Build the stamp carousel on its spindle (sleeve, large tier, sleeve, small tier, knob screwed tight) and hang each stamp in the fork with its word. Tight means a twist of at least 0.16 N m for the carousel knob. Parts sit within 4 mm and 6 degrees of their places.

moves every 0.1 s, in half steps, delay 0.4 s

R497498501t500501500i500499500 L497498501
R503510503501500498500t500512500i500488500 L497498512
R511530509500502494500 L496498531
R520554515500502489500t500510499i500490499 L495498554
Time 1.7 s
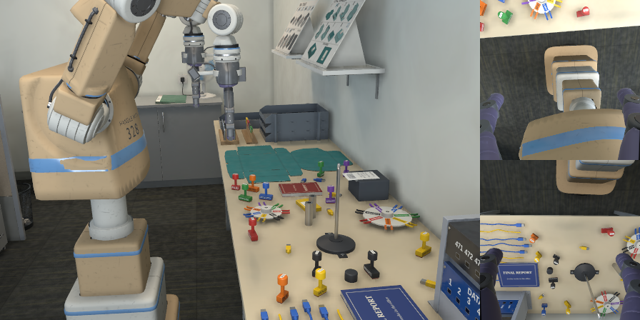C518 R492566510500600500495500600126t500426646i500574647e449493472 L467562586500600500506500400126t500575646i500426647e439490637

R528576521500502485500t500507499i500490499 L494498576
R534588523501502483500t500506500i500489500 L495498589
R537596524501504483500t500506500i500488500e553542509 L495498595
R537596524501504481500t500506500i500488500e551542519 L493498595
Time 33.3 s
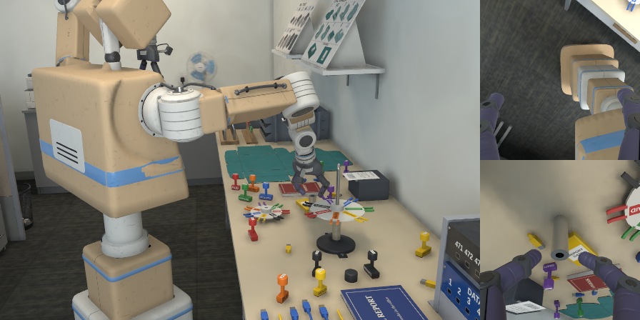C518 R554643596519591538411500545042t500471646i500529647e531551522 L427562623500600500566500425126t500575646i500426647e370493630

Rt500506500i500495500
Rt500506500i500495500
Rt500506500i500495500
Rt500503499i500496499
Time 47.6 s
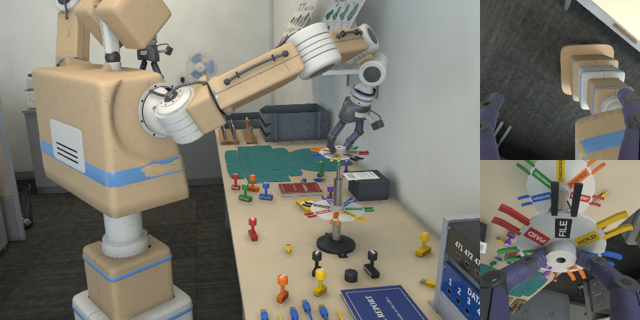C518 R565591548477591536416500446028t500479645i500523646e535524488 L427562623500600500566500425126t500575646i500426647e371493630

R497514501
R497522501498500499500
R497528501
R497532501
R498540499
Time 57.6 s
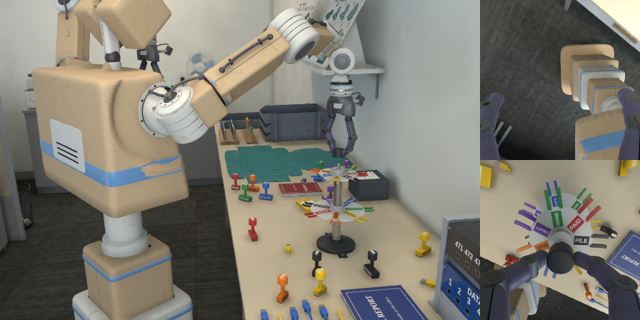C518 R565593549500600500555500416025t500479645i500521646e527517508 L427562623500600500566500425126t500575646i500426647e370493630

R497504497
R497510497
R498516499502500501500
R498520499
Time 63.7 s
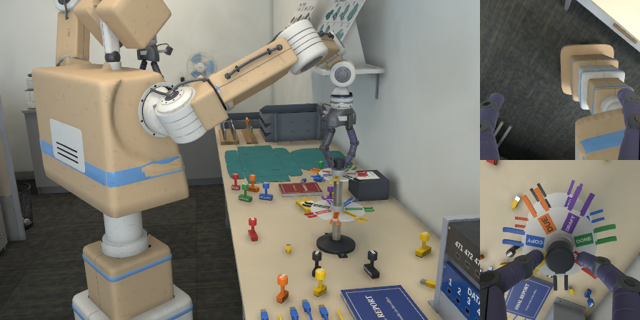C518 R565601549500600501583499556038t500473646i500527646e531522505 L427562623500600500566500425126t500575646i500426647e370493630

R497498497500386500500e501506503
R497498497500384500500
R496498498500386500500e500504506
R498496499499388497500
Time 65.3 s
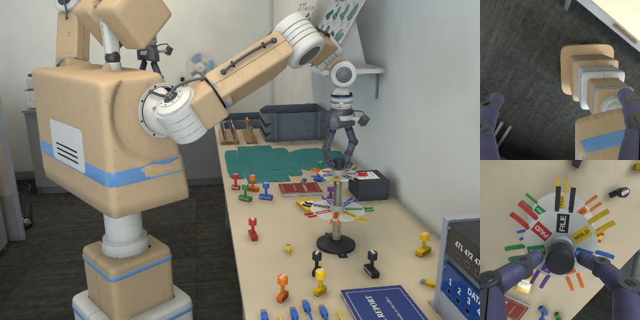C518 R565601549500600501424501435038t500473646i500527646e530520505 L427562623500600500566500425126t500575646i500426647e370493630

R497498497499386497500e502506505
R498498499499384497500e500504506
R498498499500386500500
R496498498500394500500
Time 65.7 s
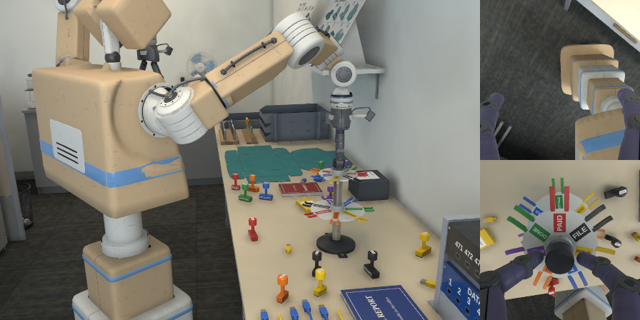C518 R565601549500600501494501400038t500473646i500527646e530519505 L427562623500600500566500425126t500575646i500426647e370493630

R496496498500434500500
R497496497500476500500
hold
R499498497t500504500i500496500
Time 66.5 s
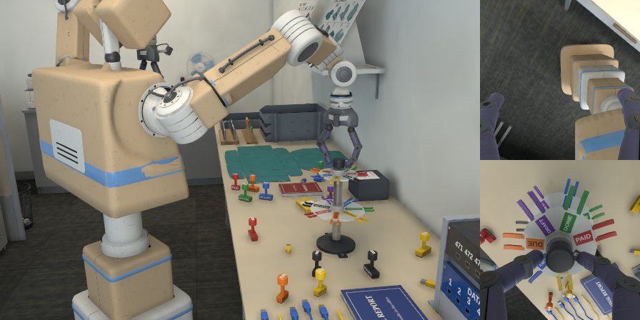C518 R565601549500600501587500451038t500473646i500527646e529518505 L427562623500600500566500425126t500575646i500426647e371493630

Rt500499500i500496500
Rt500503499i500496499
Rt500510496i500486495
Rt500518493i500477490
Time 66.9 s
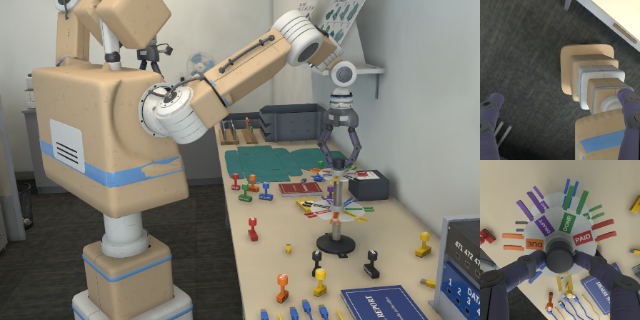C518 R565601549500600501587500451029t500477646i500523646e529518506 L427562623500600500566500425126t500575646i500426647e371493630

Rt500520492i500474488
R498496499500506500500i500474489
R498496499500546500500
R498496499500588500500
R498496499500610500500
R499496497502614501500
R499498497502616501500
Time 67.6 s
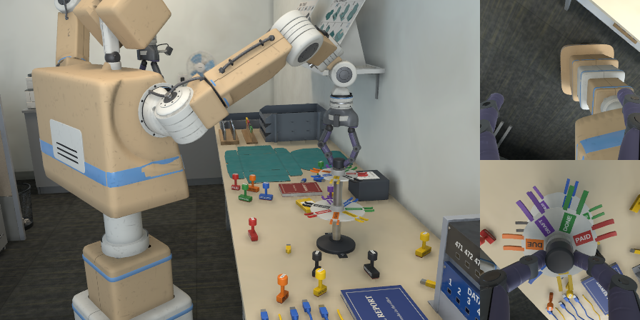C518 R565601549500600501586500450024t500479645i500520646e529518506 L427562623500600500566500425126t500575646i500426647e370493630

R499496497500616500500e504512506
R499496497500618500500e499502508
R499496497500614500500e498500506
R499496497502616501500
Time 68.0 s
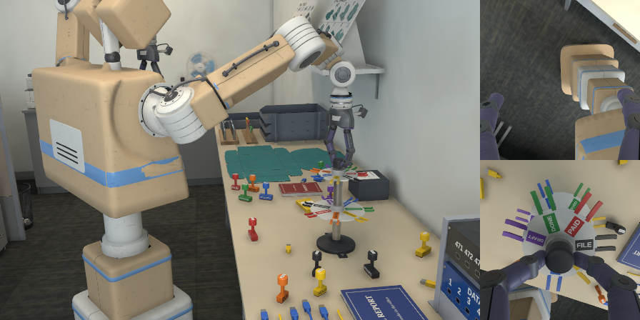C518 R565601549500600501533501406024t500479645i500519646e531521505 L427562623500600500566500425126t500575646i500426647e371493630

R499498497502616501500e500504504
R500498496500614500500e497498507
R498496495500612500500e497496507
R498498495500614500500
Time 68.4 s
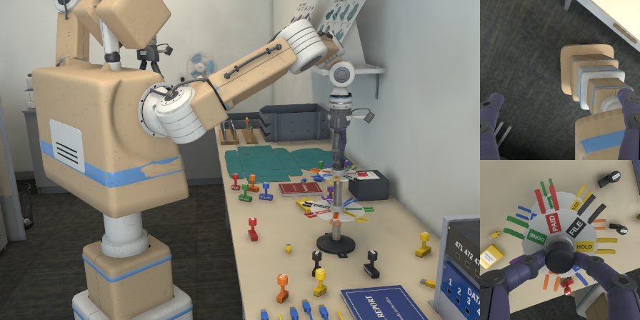C518 R565601549500600501462501408024t500479645i500519646e531523505 L427562623500600500566500425126t500575646i500426647e371493630

R498498495502614501500e501504507
R498496495502614501500e500500506
R498496495500614500500e497500507
R498498495499618502500e497502507
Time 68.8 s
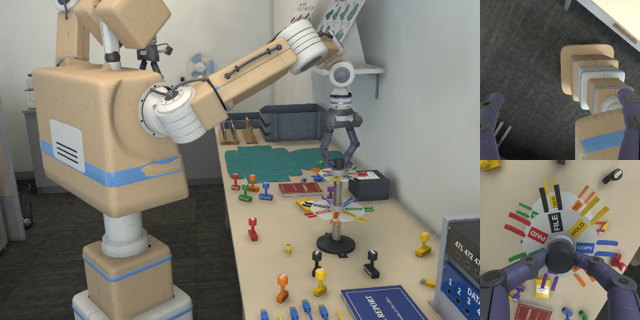C518 R565601549500600501406501466023t500480645i500520646e531523505 L427562623500600500566500425126t500575646i500426647e370493630

R497498497501616503500e497500507
R497498497502618501500
R495498496500616500500e501504507
R495498496499614502500e496498509
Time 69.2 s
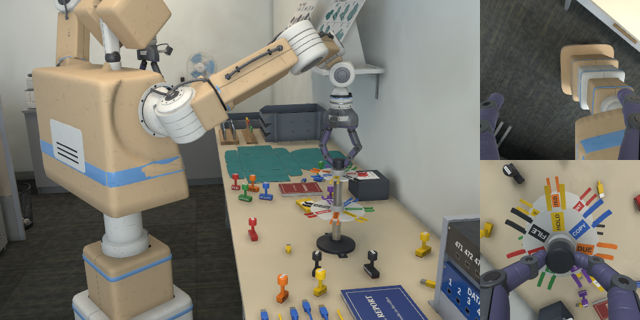C518 R565601549500600501411500545024t500480645i500520646e532523505 L427562623500600500566500425126t500575646i500426647e370493630

R496496498499614502500e496500509
R497496497500616500500e500504506
R496498498502616501500e500504504
R496498498502614501500e500502506
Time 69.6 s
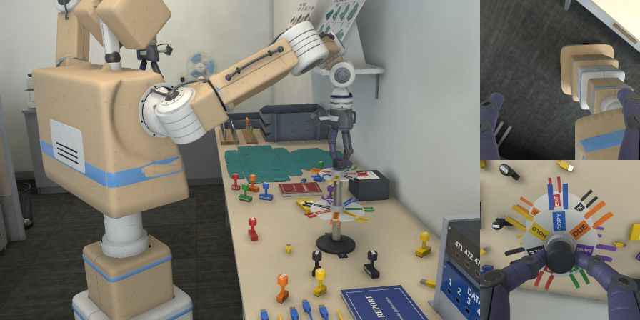C518 R565602549501600501485499599023t500480645i500520646e532523505 L427562623500600500566500425126t500575646i500426647e370493630

R496496498500616500500
R496498498499614502500e501510507
R496498498502608501500
R496496498502570501500
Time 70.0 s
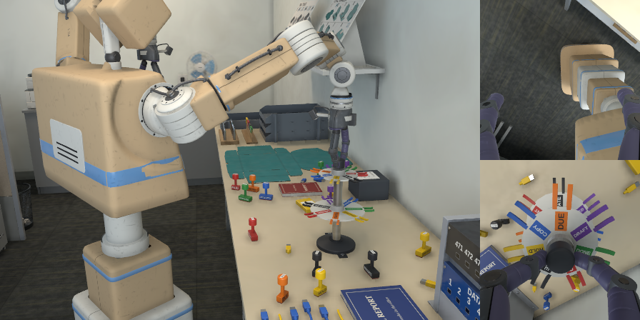C518 R565602549500600501553499585023t500480645i500520646e532523505 L427562623500600500566500425126t500575646i500426647e370493630

R499496497500528500500
hold
hold
Rt500514495i500479492
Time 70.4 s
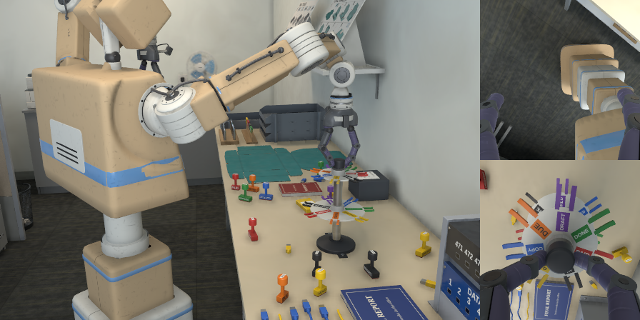C518 R565602549500600501600500509023t500480645i500520646e532524505 L427562623500600500566500425126t500575646i500426647e371493630

Rt500505499i500493498
Rt500499500i500501500
R496498498t500497500i500503500
Rt500496500i500505500
hold
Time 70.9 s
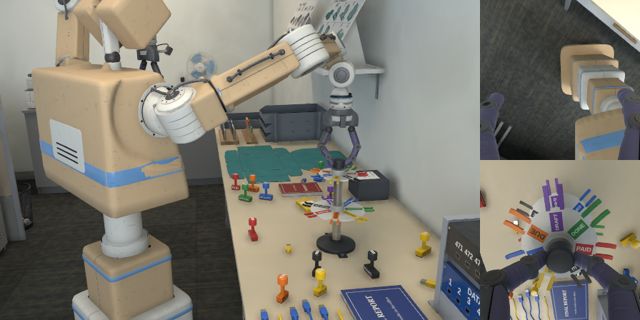C518 R565602549500600501600500497024t500479646i500520646e533525505 L427562623500600500566500425126t500575646i500426647e370493630

Ri500503500
Rt500499500i500502500
Rt500498500
Ri500501500
R498498499500492500500
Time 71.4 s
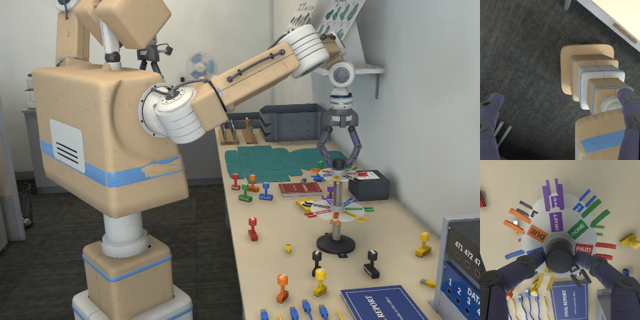C518 R565602549500600501600500497033t500475646i500524646e533525505 L427562623500600500566500425126t500575646i500426647e371493630

R498498499500454500500
R496496500500412500500i500501500
R496496498501388498500
R496498498501386498500e490480504
R497498497500382500500
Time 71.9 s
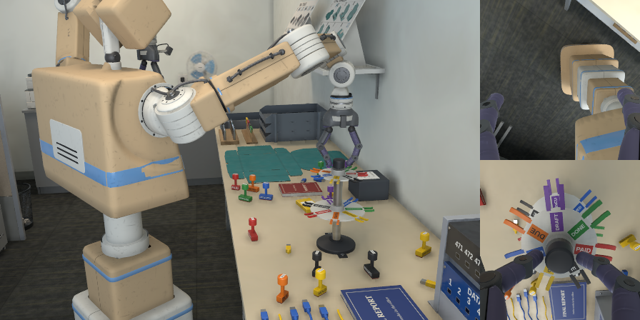C518 R565602549500600501600500502037t500473646i500526646e533525505 L427562623500600500566500425126t500575646i500426647e370493630

R496496498498384499500
R498498499501384498500e497496507
R498498499501384498500e500502504
R499498497500386500500e500506504
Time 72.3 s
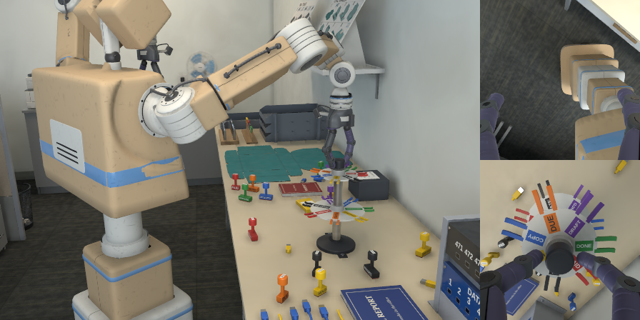C518 R565602549500600501569499572038t500473646i500527646e531522505 L427562623500600500566500425126t500575646i500426647e370493630

R497498497498386499500e500506506
R496498498499382497500
R496496498501384498500e500502506
R496496498500386500500e501506507
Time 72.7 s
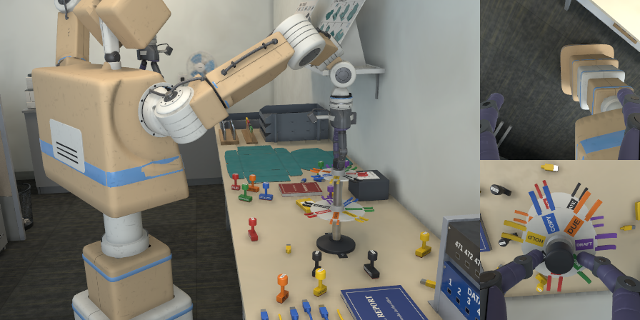C518 R565602549500600501494499600038t500473646i500527646e530520505 L427562623500600500566500425126t500575646i500426647e371493630

R499498497498386499500e501508507
R498498499499384497500e501506507
R496498498501384498500
R497498497500382500500e498502504
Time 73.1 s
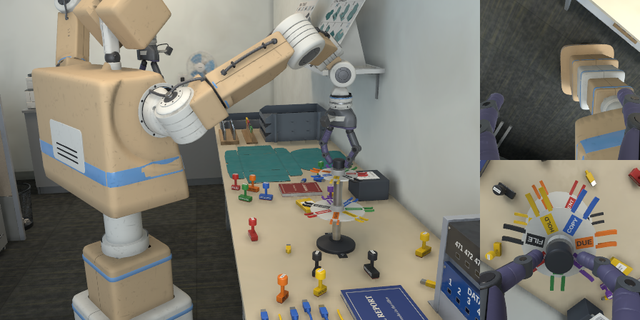C518 R565601549500600501422499562038t500473646i500527646e530520505 L427562623500600500566500425126t500575646i500426647e370493630

R497496497498384499500e499504508
R498498499499386497500e501506507
R498498499501386498500
R496498498500382500500e498502504
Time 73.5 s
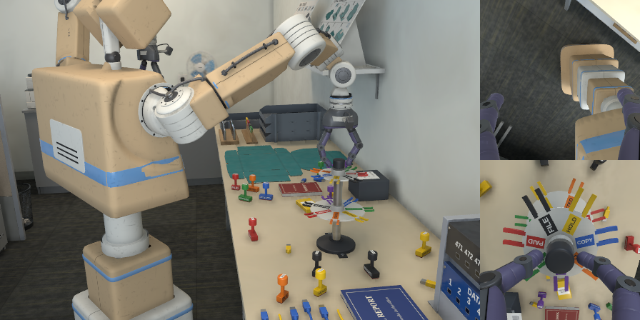C518 R565602549500600501401500484038t500473646i500527646e530520505 L427562623500600500566500425126t500575646i500426647e371493630

R496496498500382500500e501506507
R498498499501384498500e502506505
R499498497499384497500e500502506
R497498497499384497500e498500506
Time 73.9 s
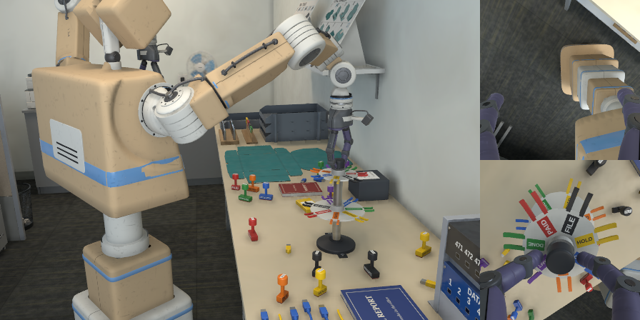C518 R565602549500600501445501417038t500473646i500527646e530520505 L427562623500600500566500425126t500575646i500426647e371493630

R496496498500384500500e500504506
R496496498500382500500
R498498499500392500500
R499498497501430498500
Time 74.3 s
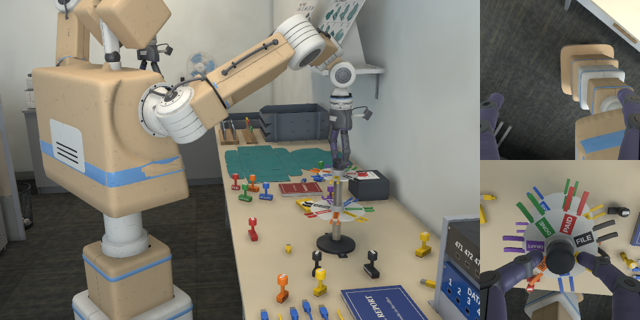C518 R565602549501600501524500403038t500473646i500527646e530520505 L427562623500600500566500425126t500575646i500426647e371493630

R497498497500472500500
hold
Rt500504500i500496500
hold
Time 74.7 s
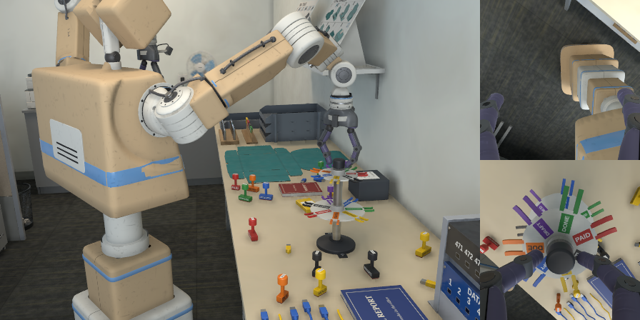C518 R565602549500600501586500449038t500473646i500527646e529519506 L427562623500600500566500425126t500575646i500426647e370493630

Rt500504500i500496500
Rt500504500i500496500
Rt500504500i500496500
Rt500501500i500499500
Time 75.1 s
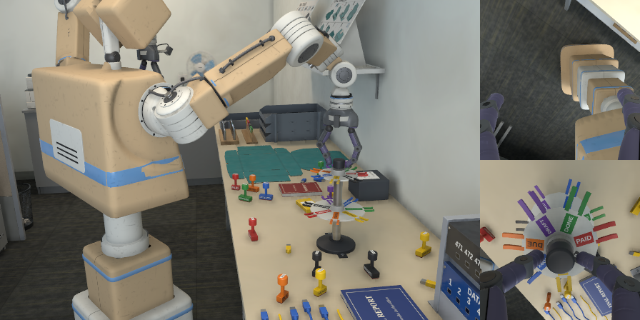C518 R565602549500600501588500453034t500475646i500526646e529518506 L427562623500600500566500425126t500575646i500426647e371493630

Rt500507497i500489496
Rt500515494i500478491
R498498499501508498500t500519492i500472488
R498496499501546498500
R498496499500588500500t500519493
R498496499501612503500
R498496499502614501500
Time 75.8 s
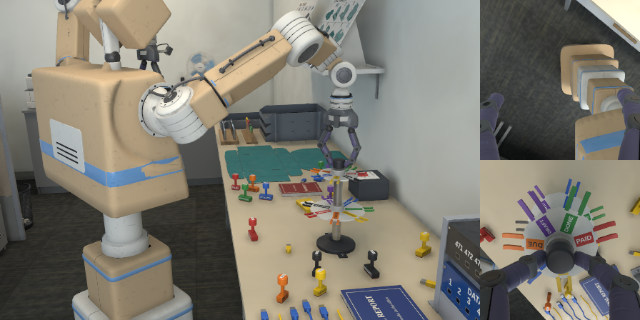C518 R565602549500600500588500453026t500478645i500521646e529518506 L427562623500600500566500425126t500575646i500426647e371493630

R498496499500616500500
R497496497500616500500e503510508
R496496498500614500500e500502506
R497496497500616500500e498500506
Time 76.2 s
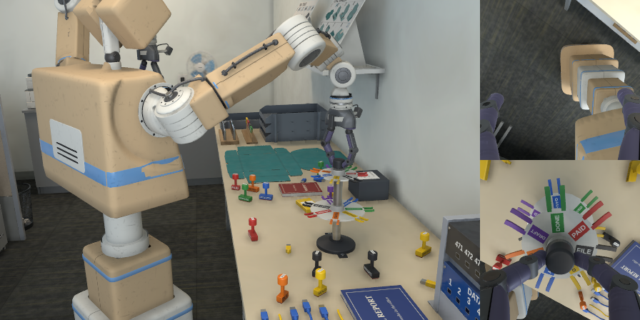C518 R565602549500600501562500422025t500479645i500520646e530521505 L427562623500600500566500425126t500575646i500426647e371493630

R497496497502616501500
R497496497502614501500e500502506
R497496497501614503500e496496509
R496496498499618502500
